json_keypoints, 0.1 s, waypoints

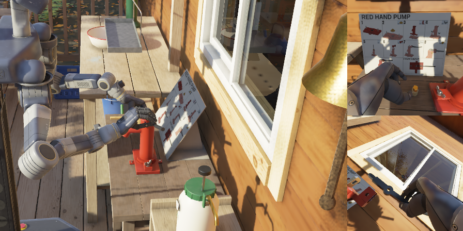R 494 -189 290, 94 16 -31, 28 22 94, 8, tips 16 34 124, 22 56 126, 5 56 125, -13 57 121, -27 53 109. L 502 157 103, 18 -54 -82, -95 -32 0, 20, tips 15 -22 125, 15 -71 126, 6 -43 74, -10 -40 66, -22 -39 60. Base. Camera 243 -1718 1132, 19 86 -47, 98 -18 6
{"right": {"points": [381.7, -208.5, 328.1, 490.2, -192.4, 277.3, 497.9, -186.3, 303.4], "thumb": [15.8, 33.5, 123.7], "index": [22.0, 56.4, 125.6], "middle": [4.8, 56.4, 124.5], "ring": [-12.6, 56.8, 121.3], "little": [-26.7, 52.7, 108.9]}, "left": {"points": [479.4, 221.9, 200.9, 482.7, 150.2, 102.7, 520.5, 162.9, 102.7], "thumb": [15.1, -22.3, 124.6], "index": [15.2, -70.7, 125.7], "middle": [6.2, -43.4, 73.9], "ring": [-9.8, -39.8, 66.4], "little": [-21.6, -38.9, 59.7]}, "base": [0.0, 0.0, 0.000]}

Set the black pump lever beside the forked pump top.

{"right": {"points": [384.7, -212.8, 321.8, 494.5, -196.2, 275.0, 500.0, -191.8, 293.7], "thumb": [16.2, 70.7, 104.6], "index": [19.4, 33.1, 114.4], "middle": [4.6, 46.1, 119.4], "ring": [-12.3, 53.1, 119.8], "little": [-26.5, 52.3, 109.5]}, "left": {"points": [479.4, 221.9, 200.9, 482.8, 150.2, 102.7, 520.4, 162.9, 102.8], "thumb": [15.3, -22.4, 124.7], "index": [15.1, -71.0, 125.7], "middle": [5.9, -43.5, 73.2], "ring": [-9.9, -39.5, 65.7], "little": [-21.4, -39.7, 59.2]}, "base": [0.1, -0.5, -0.001]}
